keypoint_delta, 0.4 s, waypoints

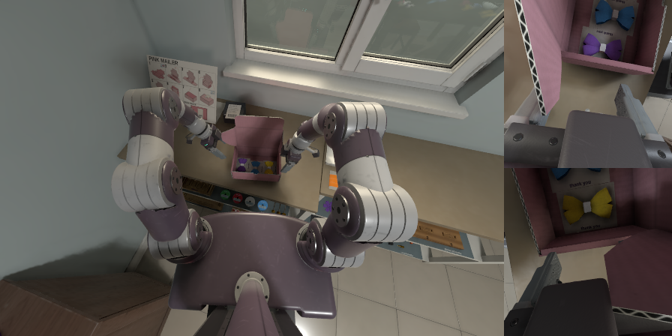R 151 678 413, -23 97 2, 6 0 100, 78. L -133 650 471, 48 88 -1, -7 2 -100, 79. Base. Camera 764, 0 87 49, 100 0 0

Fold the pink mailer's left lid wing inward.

R498510499502500500503500500 L566494448465527545460498534 B500500500
